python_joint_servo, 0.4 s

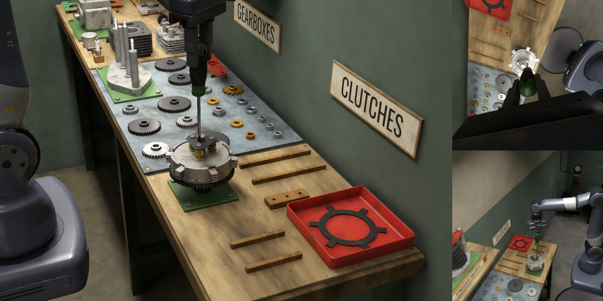R joints -11 13 84 0 84 67, 431 74 315, -1 -1 -100, -82 -57 1, 31. Torso joints 478. Base. Camera 83 -880 715, 33 79 -51, 92 -39 0
arm.servo_j([-0.200, 0.221, 1.465, -0.006, 1.468, 1.162])
arm.gripper.move(0.031)
torso.move(0.478)
base.move(0.000, 0.000, 0.000)

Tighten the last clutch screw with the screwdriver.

arm.servo_j([-0.202, 0.232, 1.454, -0.006, 1.468, 0.211])
arm.gripper.move(0.021)
